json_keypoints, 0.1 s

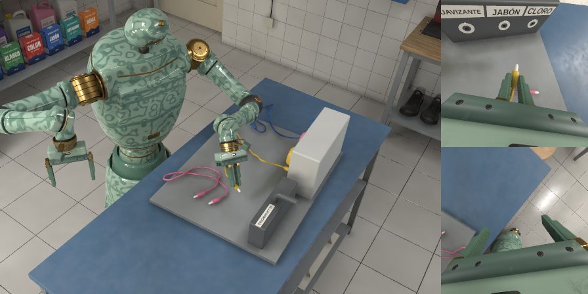R 418 -429 986, 19 -6 -98, -34 -94 -1, 110. L 615 81 847, 58 -18 -79, -11 -98 15, 14. Base. Camera 1523 -708 2057, -59 47 -65, 59 81 4
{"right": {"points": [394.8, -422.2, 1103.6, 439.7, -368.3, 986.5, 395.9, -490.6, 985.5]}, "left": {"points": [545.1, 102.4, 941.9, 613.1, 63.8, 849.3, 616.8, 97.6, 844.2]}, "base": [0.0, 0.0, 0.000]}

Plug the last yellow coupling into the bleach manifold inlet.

{"right": {"points": [394.6, -422.2, 1103.6, 439.6, -368.2, 986.7, 395.7, -490.6, 985.5]}, "left": {"points": [573.1, 66.6, 940.1, 647.2, 41.3, 848.6, 646.2, 61.3, 844.6]}}
